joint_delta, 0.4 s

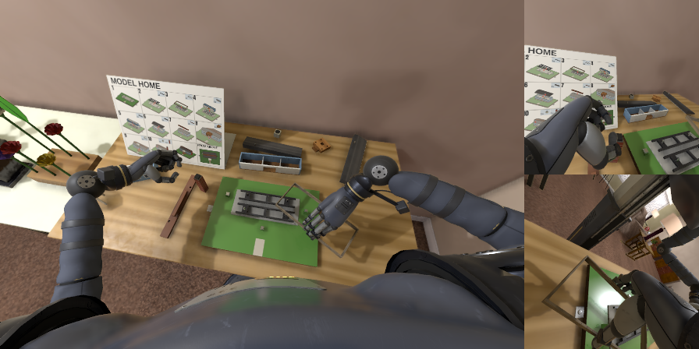R joints 3 63 -32 122 -86 73 76, 279 -216 887, 16 20 -97, -68 73 3, 96, tips 15 -11 123, 21 107 124, 4 105 125, -12 102 122, -28 98 105. L joints 0 25 8 104 81 -69 -6, 470 201 954, -8 -75 -66, -95 25 -18, 7, tips 17 -31 107, 18 -63 108, 6 -43 74, -10 -40 66, -21 -39 60. Torso joints 783. Base. Camera 116 -10 1479, 51 -6 -86, -13 -99 0

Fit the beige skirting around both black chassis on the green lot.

R730268355374427716495491t499520504i500491503m500492500r500498500l500501500 L500500500499501500499500t500501500i500500500m500500500r500500500l500500500 B500500500
